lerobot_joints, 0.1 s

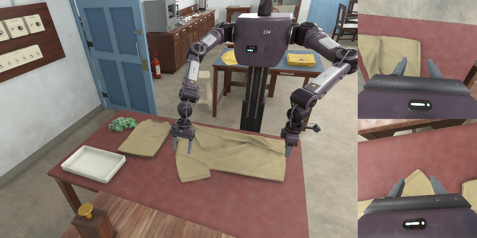R joints 82 16 -119 36 -47 12 -58, 718 -244 211, 31 1 -95, 0 -100 -1, 70. L joints 78 36 -98 72 -72 -4 37, 549 234 210, 0 0 -100, 100 3 0, 55. Torso joints 938. Base. Camera 1441 124 932, -74 -38 -55, -41 91 -7
{"right_j1.pos": 82.3, "right_j2.pos": 16.3, "right_j3.pos": -119.4, "right_j4.pos": 36.1, "right_j5.pos": -47.0, "right_j6.pos": 11.7, "right_j7.pos": -58.5, "right_grip.pos": 63, "left_j1.pos": 78.2, "left_j2.pos": 36.1, "left_j3.pos": -98.4, "left_j4.pos": 71.7, "left_j5.pos": -72.3, "left_j6.pos": -4.2, "left_j7.pos": 37.5, "left_grip.pos": 50, "t1.pos": 938.5, "forward.pos": 0.0, "left.pos": 0.0, "turn_left.pos": 0.0}

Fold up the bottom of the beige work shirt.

{"right_j1.pos": 83.2, "right_j2.pos": 16.7, "right_j3.pos": -119.7, "right_j4.pos": 37.2, "right_j5.pos": -47.3, "right_j6.pos": 11.7, "right_j7.pos": -58.1, "right_grip.pos": 63, "left_j1.pos": 78.9, "left_j2.pos": 36.3, "left_j3.pos": -98.4, "left_j4.pos": 72.1, "left_j5.pos": -72.9, "left_j6.pos": -3.9, "left_j7.pos": 37.7, "left_grip.pos": 50, "t1.pos": 918.3, "forward.pos": 0.0, "left.pos": -0.1, "turn_left.pos": 0.0}
